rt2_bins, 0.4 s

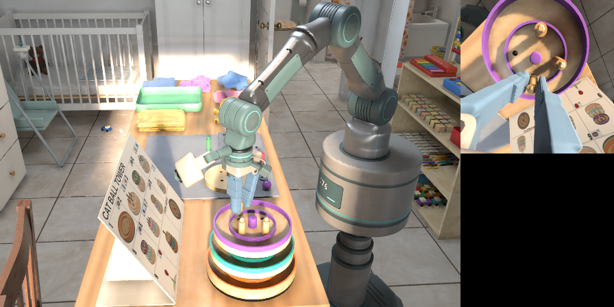R 616 241 183, 1 0 -100, 94 35 1, 16. Base. Camera 977 1077 823, -33 -82 -47, -93 37 1

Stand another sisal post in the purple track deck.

0 127 128 126 128 128 128 223 128 128 128
